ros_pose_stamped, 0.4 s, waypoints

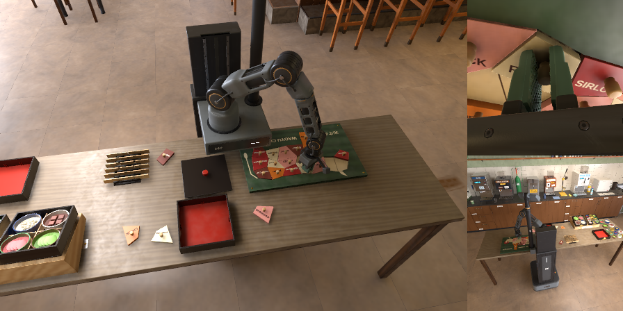R 299 342 25, 0 -1 -100, 48 -88 1, 13. Base. Camera 1076 -150 1148, -63 12 -77, 19 98 0
pose: {position: {x: 0.2987, y: 0.3425, z: 0.0247}, orientation: {x: 0.969, y: 0.247, z: 0.000, w: 0.003}}
gripper: {position: 0.0125}
base: {forward: 0.0000, left: 0.0000, turn_left: 0.000}

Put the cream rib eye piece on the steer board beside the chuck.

pose: {position: {x: 0.3008, y: 0.3411, z: 0.0232}, orientation: {x: 0.969, y: 0.247, z: 0.000, w: 0.004}}
gripper: {position: 0.0275}
